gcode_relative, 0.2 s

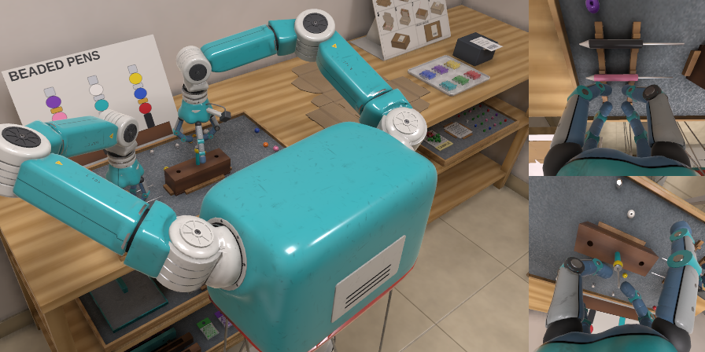R 465 -24 146, 0 -1 -100, 43 90 -1, 19, tips 0 -17 111, 85 0 116, 0 16 110, -86 0 117. L 440 190 73, -1 -1 -100, 66 -75 0, 23, tips 0 18 123, 18 0 123, 0 -18 123, -18 0 123. Base. Camera -418 564 930, 56 -52 -65, -65 -76 6

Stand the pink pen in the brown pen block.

T1 G91 G1 X-8.5 Y-3.9 Z32.9 A0.0 B0.0 C0.0 S23.3
T1 M100 (index) 3.0 0.0 -2.5
T1 M100 (middle) 0.0 -0.2 0.9
T1 M100 (ring) -4.1 0.0 -3.0
T2 G91 G1 X-0.1 Y-0.1 Z-2.3 A0.0 B0.0 C0.0 S23.2
